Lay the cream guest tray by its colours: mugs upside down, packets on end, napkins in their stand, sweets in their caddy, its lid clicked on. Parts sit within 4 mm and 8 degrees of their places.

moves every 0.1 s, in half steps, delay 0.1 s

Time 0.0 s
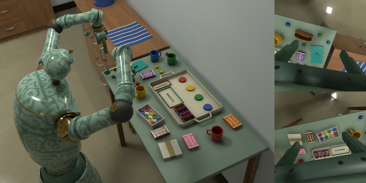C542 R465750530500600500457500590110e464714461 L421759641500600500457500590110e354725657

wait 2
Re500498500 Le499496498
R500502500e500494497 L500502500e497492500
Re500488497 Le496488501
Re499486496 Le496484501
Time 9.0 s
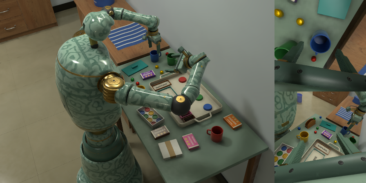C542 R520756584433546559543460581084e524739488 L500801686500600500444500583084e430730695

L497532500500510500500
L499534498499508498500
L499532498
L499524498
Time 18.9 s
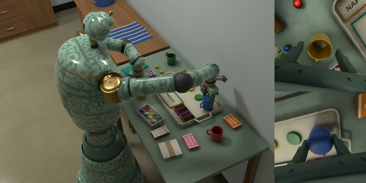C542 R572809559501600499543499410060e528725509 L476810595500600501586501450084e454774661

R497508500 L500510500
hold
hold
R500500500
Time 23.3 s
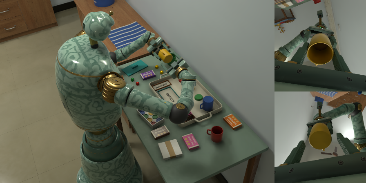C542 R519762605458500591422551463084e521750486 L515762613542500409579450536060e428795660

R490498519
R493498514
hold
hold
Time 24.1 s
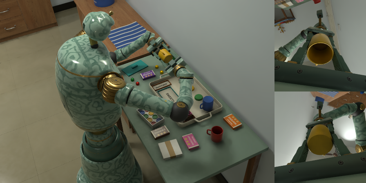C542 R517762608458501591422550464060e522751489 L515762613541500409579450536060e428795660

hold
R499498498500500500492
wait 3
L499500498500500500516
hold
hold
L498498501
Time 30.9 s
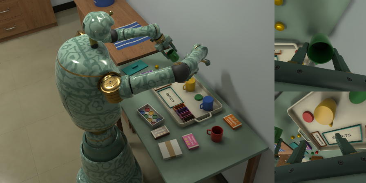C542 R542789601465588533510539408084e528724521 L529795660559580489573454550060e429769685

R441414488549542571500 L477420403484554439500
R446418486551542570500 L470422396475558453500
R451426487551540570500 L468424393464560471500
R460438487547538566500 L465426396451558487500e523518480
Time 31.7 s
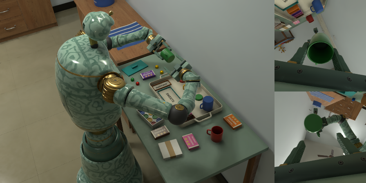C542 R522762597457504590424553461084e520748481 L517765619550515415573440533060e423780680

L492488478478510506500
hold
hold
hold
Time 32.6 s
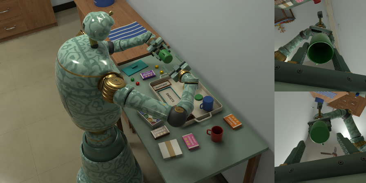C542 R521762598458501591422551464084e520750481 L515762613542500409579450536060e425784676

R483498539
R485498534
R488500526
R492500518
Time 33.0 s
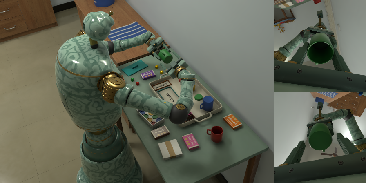C542 R518762606459501591422551464084e522751487 L515762613542500409579450536060e425784676

R494500511
hold
hold
R499498498500502500469
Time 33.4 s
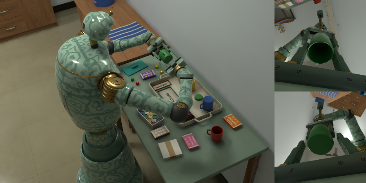C542 R517763609459501591422551464084e522752489 L515762613542500409579450536060e425784676

hold
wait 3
R500498500500500500492
hold
hold
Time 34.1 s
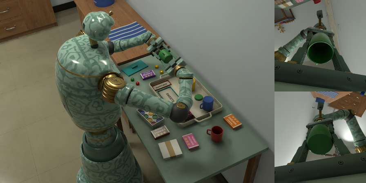C542 R517762608459501591422551464060e522752489 L515762613542500409578450536060e425784676

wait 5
L499500498500500500516
hold
hold
hold
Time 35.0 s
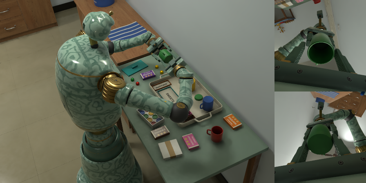C542 R517762609459501591422551465060e522752489 L515762613542500409579450536076e424784676

R502498496 L497498505
R510494481500498497500 L489498520
R519492467498492486500 L482498537502500493500
R530498461494478460500 L481498536513500470500
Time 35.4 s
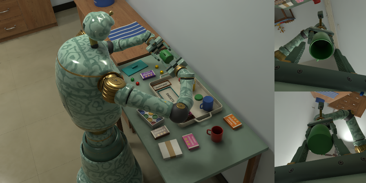C542 R519762606458502591423553464060e522751488 L514762616542500409578449536076e423783677

R541506462492466436500 L485498529526500445500
R552518462482460425500e522426537 L492498518535500427500
R559528464475458423500e521420548 L495498512537500420508
R566538463468460424500 L494500508537500420500
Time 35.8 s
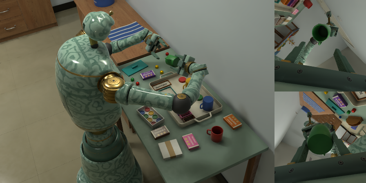C542 R529764597445533577465575443060e525739490 L511761621542501409548415522077e420786675

R572550464460464426500 L494500508533500429500
R576558463454468429500 L497500505525500446500
R576564463449472433500 L497500503515500466500
R575574464445478434500 L497500500507500483500
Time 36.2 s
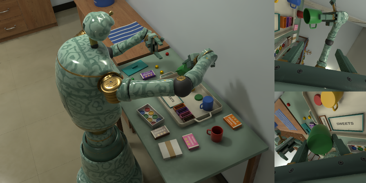C542 R544775589458578546519557420060e528725502 L510762623542501409504400501084e421791670

R572580467443486438500
R563590472448492447500
R553596478458496457500
R532584485473498473500
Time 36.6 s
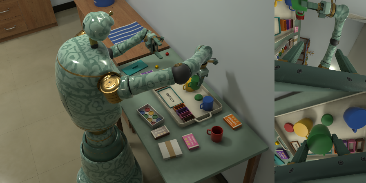C542 R559793582492599508542511410060e527718517 L510762623542500409500400500084e421791669

R515562492488500486500
R503532497
R500510500
hold
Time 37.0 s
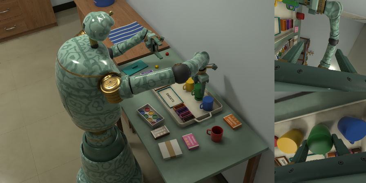C542 R562804581501600499543499410060e527723523 L510762623542500409500400500084e421791669

hold
R497508500502500499500
R496516498
R497520497502500499500
R499518498
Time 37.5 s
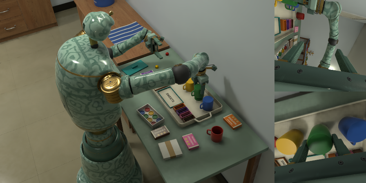C542 R562806581501600500543499409060e528724523 L510762623542500409500400500084e421791669

R499516498
R500514500
R500512500
R498508501
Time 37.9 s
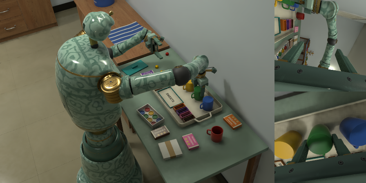C542 R562810580502600500543499410060e528726523 L510762623542500409500400500084e421791669

hold
R499500498
hold
hold
R499500498500500500516
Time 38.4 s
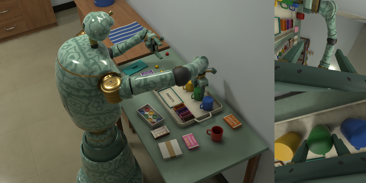C542 R562811580502600500543499410060e528727523 L510762623542500409500400500084e421791669

hold
hold
hold
R500484500
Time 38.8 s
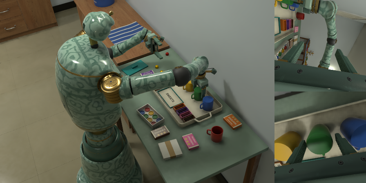C542 R562811580502600500543500410076e528727523 L510762623542500409500400500084e421791669

R500460500
R487442522500508500500e495462512
R466440559500520500500e489460542
R449450590498528501500
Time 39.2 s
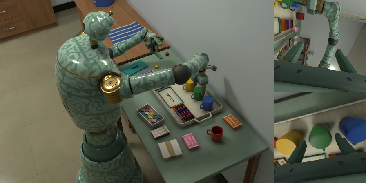C542 R561804582502600500540500409076e527723523 L510762623542500409500400500084e421791669

R439466606498532501500
R433482612500534500508
R434494610500534500500
R443502595500530500500
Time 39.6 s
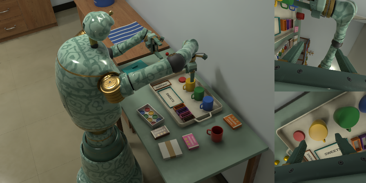C542 R549797604502600500518499402084e523719540 L510762623542500409500400500084e421791669

R457508569501522502500
R478510538501512502500
R493506514
R498502501
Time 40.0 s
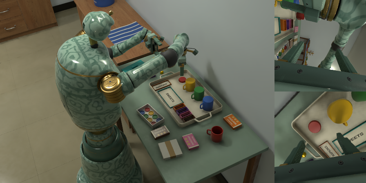C542 R540798619501600499501499400084e516723554 L510762623542500409500400500084e421791669

hold
hold
B500496495
B501486482
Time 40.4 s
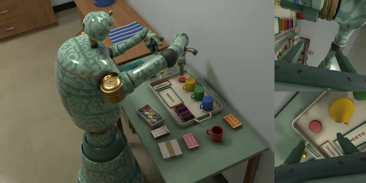C542 R540798620501600500501500400084e516723555 L510762623542500409500400500084e421791669

B502473464
B502462449
B502456441
B502457442
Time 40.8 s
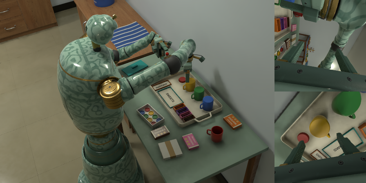C542 R550798598501600499492499400084e520723535 L521762604533500406500400500084e436791658

B502464452
B502475467
B501488484
B502490486
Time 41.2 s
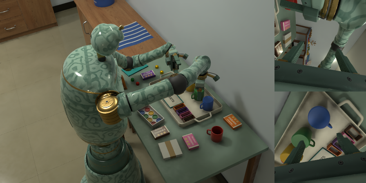C542 R561798562501600500478500403084e522723505 L533762572519501402500400499084e457791639

B506481473
B511467456
L505500485 B513458445
B513456442
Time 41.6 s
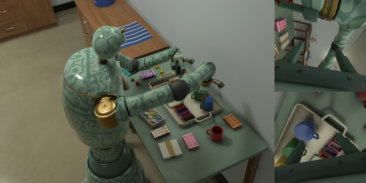C542 R566798544501600499470499405084e523723489 L539762557511500401500400500084e469791627

B511461448
B508471461
B504485480
hold
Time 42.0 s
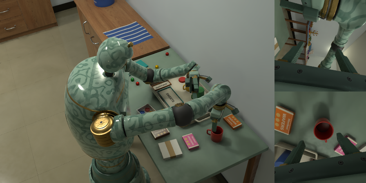C542 R573798504501600500456500410084e522723458 L548762521496501400500400499084e490791603

hold
hold
hold
hold
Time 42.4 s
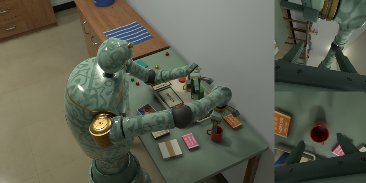C542 R573798503501600499455500411084e522723456 L548762520495500400500400500084e491791601

hold
hold
hold
hold
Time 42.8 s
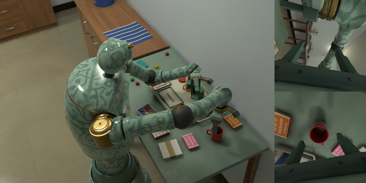C542 R573798503501600499455500411084e522723456 L548762519495500400500400500084e491791601

R498510501
R498520504500502500500
R498516504
hold
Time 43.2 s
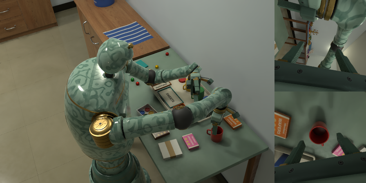C542 R573801503501600499454500411084e522725456 L548762519495500400500400500084e491791601

hold
R500512500500498500500
R501526502500496500500
R500534503500496500500
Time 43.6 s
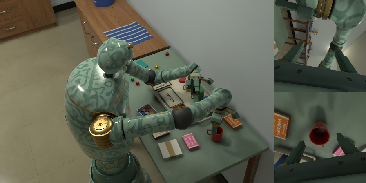C542 R573802503501600499454500411084e522726457 L548762519495500400500400500084e491791601

R500534503
R498532501500498500500
R500526500
R500518500
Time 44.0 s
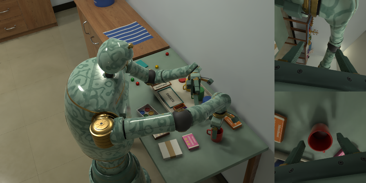C542 R574810504500600499456499410084e522731459 L548762519495500400500400500084e491791601

R500510500
R499504498
hold
hold
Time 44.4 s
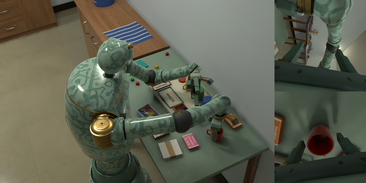C542 R574813504500600499457499410084e522733459 L549762519495500400500400500084e491791601

R498500501500500500469
hold
hold
hold
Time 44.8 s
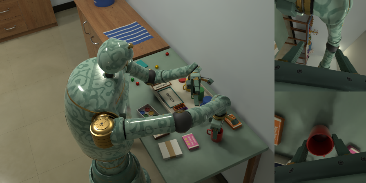C542 R574813504500600499457499410060e522733459 L549762519495500400500400500084e491791601

hold
R499498498500500500491
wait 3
R498484494
R497468481502500499500
R492458454513498497500
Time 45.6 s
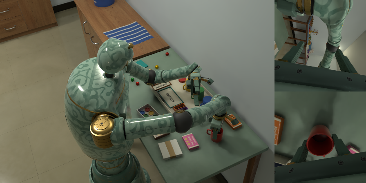C542 R574812503500600499457499410060e522733459 L549762519495500400500400500084e491791601

R485454431527494495500
R477442428546490489500
R466430440562488486500
R459420456572486482500
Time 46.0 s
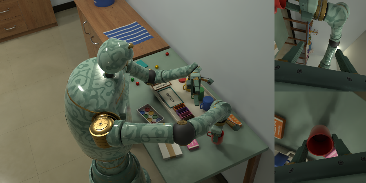C542 R571802491505598518461518410060e520725432 L549762519495500400500400500084e491791601

R454412469576484481500
R450408482576482481500
R449408494578482480500
R448410511581484480500
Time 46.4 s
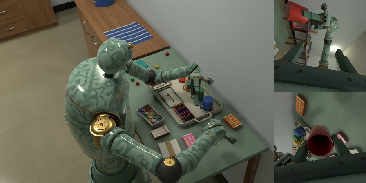C542 R561785485512574567477567430060e503733398 L548762519495500400500400500084e491791601

R451412526582484479500
R457424548578484480500
R464440566569486482500
R479464567549492489500
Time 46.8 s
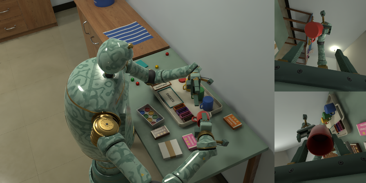C542 R550767491509524597495597476060e491751390 L548762519495501400500400499084e491791601

R491484556524498495500
R495496534509500498500
hold
hold
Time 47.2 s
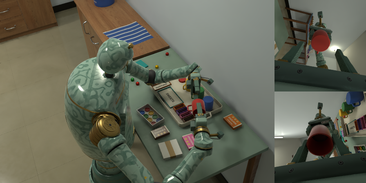C542 R547762502506501600501600498060e493763396 L549762519495500400500400500084e491791601

hold
L498500486
L498500470500502500500
L497498460
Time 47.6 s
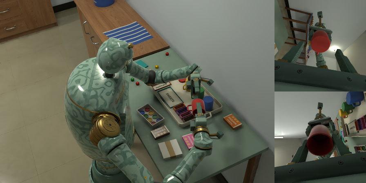C542 R547762502506501600501600498060e493763396 L548762517495500400500400500084e491791601

R500498500 L496498459
L495500464
L496500471
L497498479
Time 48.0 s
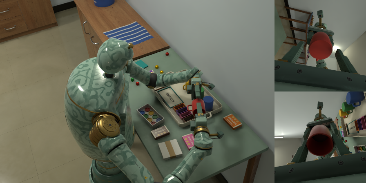C542 R547762502506501600501600499060e493763396 L548762509494501400500400500084e493792595

L498498486
hold
hold
L498500501500500500469
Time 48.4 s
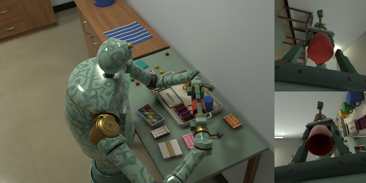C542 R547762502506501600501600499060e493763396 L548762507494500400500400500084e494793593

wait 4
L500500500500500500492
hold
hold
R497498500502498499516
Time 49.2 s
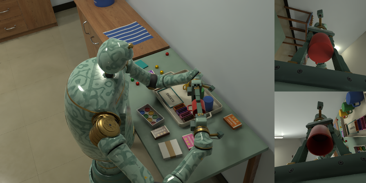C542 R547762502506502600501600498060e493763396 L548762507494500400500400500060e494793593

hold
R498498501500500500500
R500500500
R498500486 L498496510
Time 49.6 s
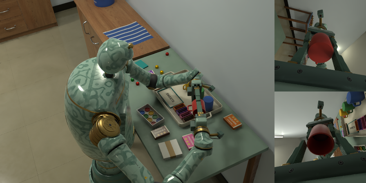C542 R547762502505501600502600499076e493763397 L548762507494500400500400500060e494793593

R497500460 L500492527503500500500
R490510455489488491500 L501492555513498502500
R479530470471464473500 L499492584528494505500
R476546491456446459500 L497498606542490508500
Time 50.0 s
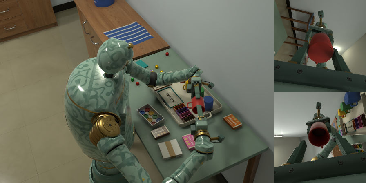C542 R546763496502504600504600496076e491761394 L548761513495505400501400495060e494791599

R476556505449436454500e575434546 L498506619550488509500
R474560512445430452497 L496510623553488509500
R475562514445430452500 L494514624552488511500
R479566516444430454500 L493518626549488510500
